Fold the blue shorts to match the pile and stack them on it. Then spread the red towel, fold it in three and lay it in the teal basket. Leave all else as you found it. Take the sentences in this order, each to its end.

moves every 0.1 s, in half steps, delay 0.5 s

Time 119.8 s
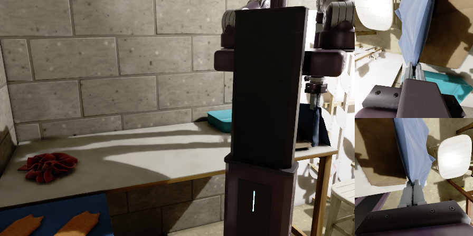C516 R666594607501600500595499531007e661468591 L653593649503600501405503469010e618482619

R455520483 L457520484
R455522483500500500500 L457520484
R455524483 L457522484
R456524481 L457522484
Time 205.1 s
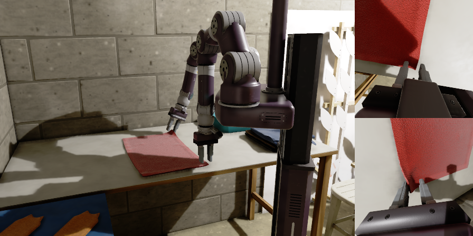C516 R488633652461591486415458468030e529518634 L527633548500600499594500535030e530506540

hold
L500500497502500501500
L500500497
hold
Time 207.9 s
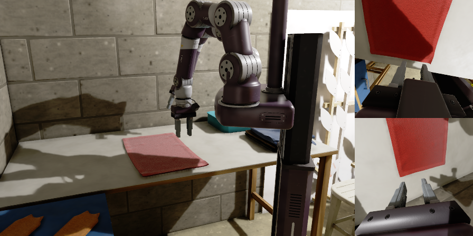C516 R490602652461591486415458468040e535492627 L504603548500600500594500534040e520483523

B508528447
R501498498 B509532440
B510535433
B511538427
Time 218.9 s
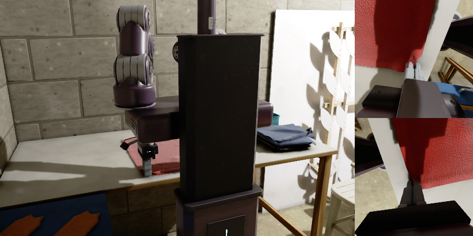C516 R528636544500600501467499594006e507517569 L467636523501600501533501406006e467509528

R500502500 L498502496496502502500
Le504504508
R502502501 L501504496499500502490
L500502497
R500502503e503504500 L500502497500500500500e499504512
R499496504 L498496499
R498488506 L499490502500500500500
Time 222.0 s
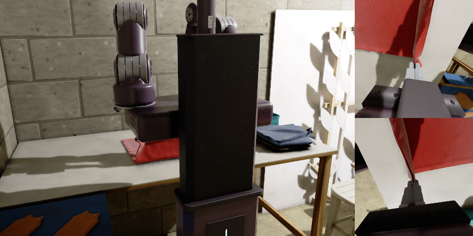C516 R516607578500600500468501595003e521481568 L455607557500600500533500405004e459486530

R488536539 L486538537
R489540537 L487540536
R490542533 L487542533
R489542530 L489542530500500500500
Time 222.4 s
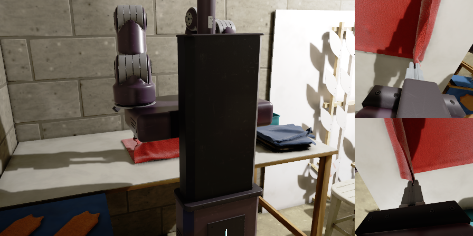C516 R512611589501600500468501595003e521487572 L452610567500600499533499405004e457493536

R491540524 L491542524
R494538518 L494538518
R496534515 L495534513
R497528510 L497530510502500501500
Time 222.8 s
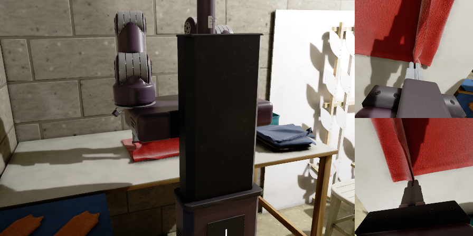C516 R509619597501600500468501595003e520497577 L449619576500600499533499405004e455503542

R497524508 L498524506
R498518506 L499518504
R499512504 L499514502
R499508502 L499510502
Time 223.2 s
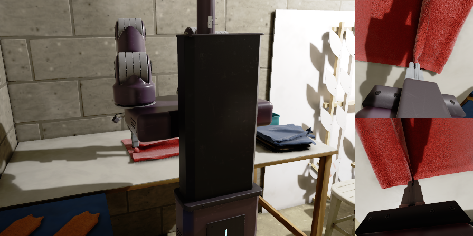C516 R508628602501600500468500595003e519506580 L447627581500600499533499406004e453512546

R500504500
hold
hold
hold
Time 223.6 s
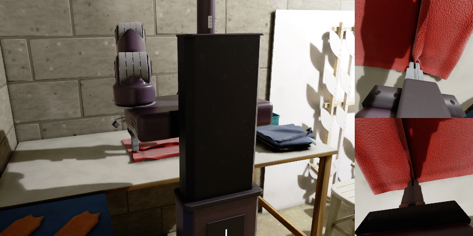C516 R507633604500600500468500595003e518511581 L446632583500600499533499406004e453516547

R500496500 L500498500
R499492502 L499494502
R498492503 L498492506
R498494503500500500511 L495494509503500500510
R498496506 L495496509
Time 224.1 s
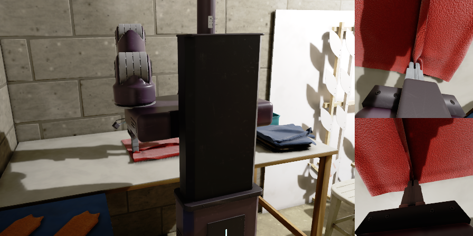C516 R507634605500600500468500595003e518511581 L446633583500600500533500406004e453517547

R499496507500500500524 L498498509500500500523
R498498509 L497498510500500500500
R496498512500500500511 L496498512500500500534
R496498512 L496498512
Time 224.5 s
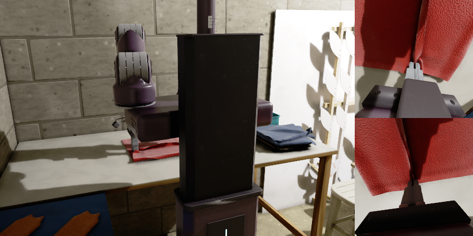C516 R506633605500600500468500595003e518511581 L446632585500600500533500405004e453517547

R495496513 L495496513
R493492515 L495492513
R495488516 L496488515
R495482516 L495482516
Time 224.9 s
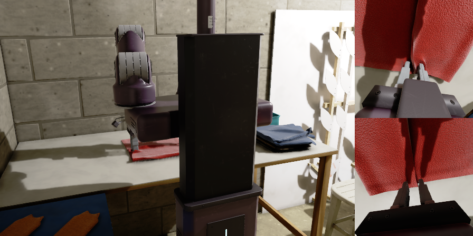C516 R506633608500600500467500595038e519511581 L445632587500600500533500405038e452518548

R496476512 L496476515
R497464510 L496466512
R498458509 L497458508
R498458506 L498458503
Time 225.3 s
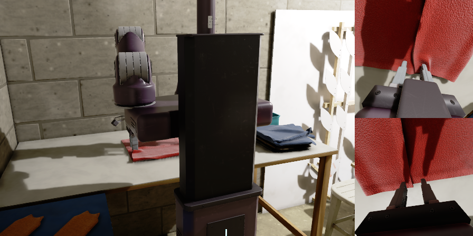C516 R504631611500600500467500595038e519512581 L444631590500600500533500405038e452519549

R499462502 L500462503
R500470500 L500472500
R500478500 L500480500
L500488500
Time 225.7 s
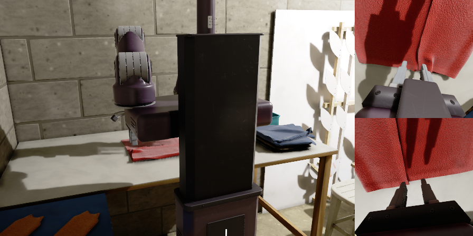C516 R504625614500600500467500595038e519508581 L443625593500600500533500405038e452515549

L501494498
R500498497
hold
hold
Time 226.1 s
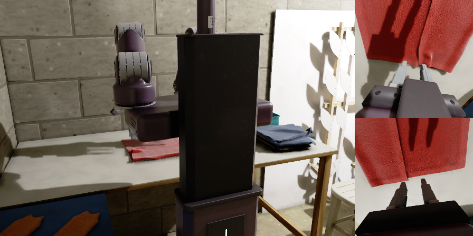C516 R503619614500600500467500595038e520503580 L442619594500600500533500405038e452510548

hold
L501498496
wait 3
B503500500
B513500499
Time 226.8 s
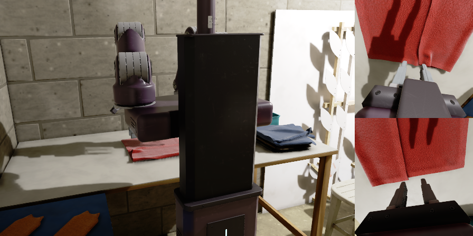C516 R503619614500600500467500595038e520502580 L442618594500600500533500405038e452510548

B526500499
R499502504 B539500499
B547500498
B552500498
B552501498
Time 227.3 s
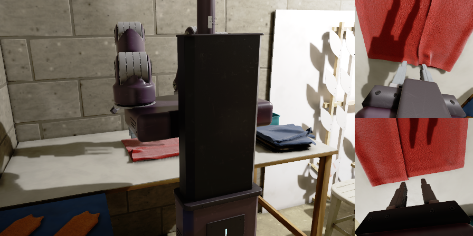C516 R503618615500600500468500595038e519503581 L442618595500600500533500405038e451510549

B548501498
B540500498
B528500499
B515500500
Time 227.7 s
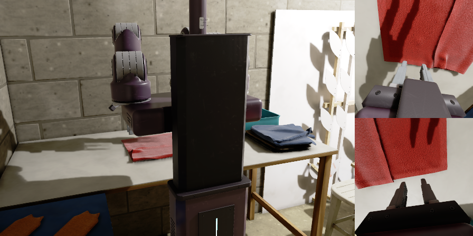C516 R497619634500600500468501595038e514503599 L436618613500600499532499405038e445510567

hold
hold
hold
hold
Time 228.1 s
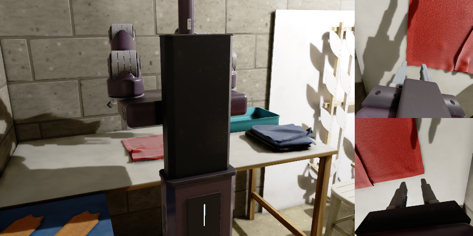C516 R491619650500600499468501595038e508502614 L430619630500600499532499405038e440509583

hold
hold
hold
hold
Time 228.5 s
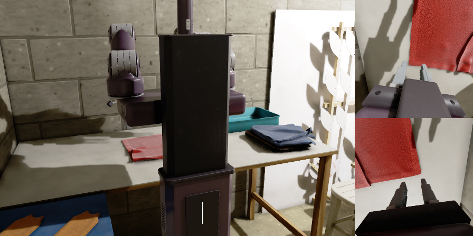C516 R492618650500600500468500595038e508502615 L431618629500600500532500405038e439509584

R496502499 L497502495
R489508501 L492510497
R480518502 L485520496
R476526504 L482528494
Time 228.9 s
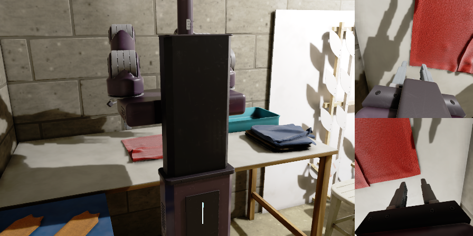C516 R491619651500600500468500595038e508502615 L430618630500600500532500405038e439509584

R480534502502498501500 L485534493
R487538500 L492536494502498501500
R494540498 L497538495
R498538499 L500536497
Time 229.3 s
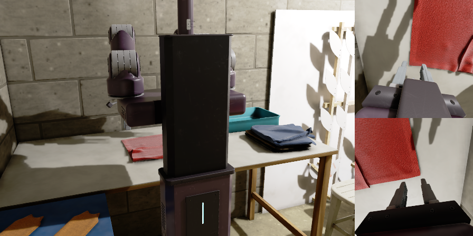C516 R489621651500600500468501595038e506505616 L429620630500600499532499405038e438511584

R501530498 L500528497
R501520498 L500516500
L501508498
R500502497
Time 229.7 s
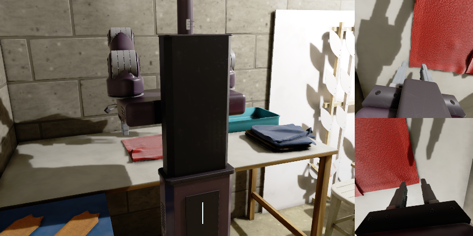C516 R486629652500600500468500595038e504513616 L426628629500600500532500405038e437518585

hold
R501498498
hold
hold
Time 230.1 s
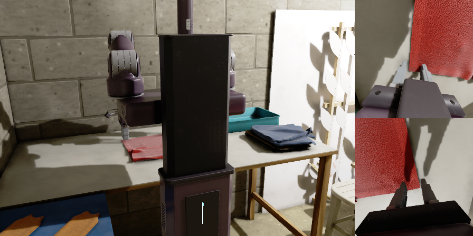C516 R486634652500600500468500595038e504518617 L426633629500600500533500405038e436522586

R500500500500498500500 L500500500
R500502503 L499502502501498498500
R501506506 L496504505
R501506508 L496504505
R501506506 L498504503
R502504504 L499504502
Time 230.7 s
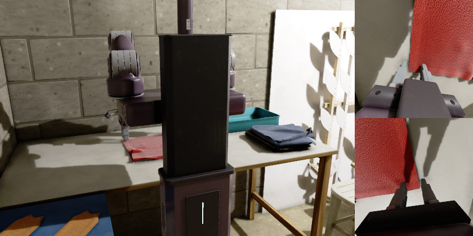C516 R486634652500600500467500595038e504518617 L426633629500600500532500405038e436522586

hold
R500498500 L500498500500500500500
hold
hold
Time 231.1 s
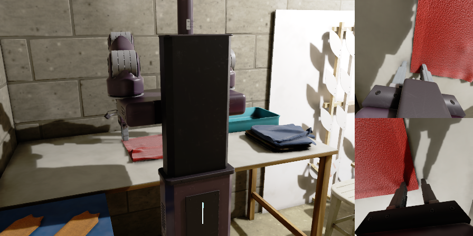C516 R486635653500600500467500594038e504520617 L426634630500600500533500406038e436524586

hold
R501500498 L501500498
R501502498 L501502498
R501504498 L501504498
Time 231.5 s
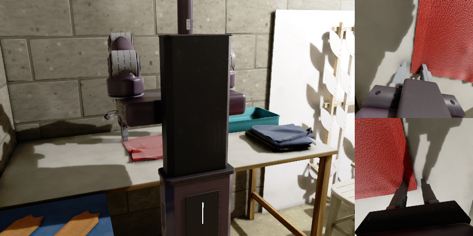C516 R486636654500600500467500594038e504521617 L425635631500600500533500406038e436525586

R501504498 L500506497
R501504498
R501506498
hold
R500504497500500500494 L501504498500500500494
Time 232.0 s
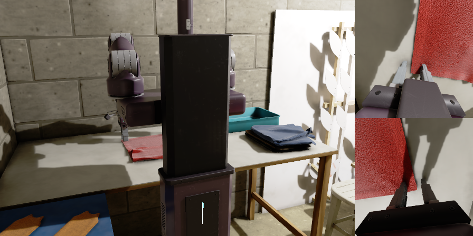C516 R486637654500600500467500594038e504522618 L425635631500600500533500406038e436525586

hold
hold
hold
R500504500500500500494 L500504497502500501494
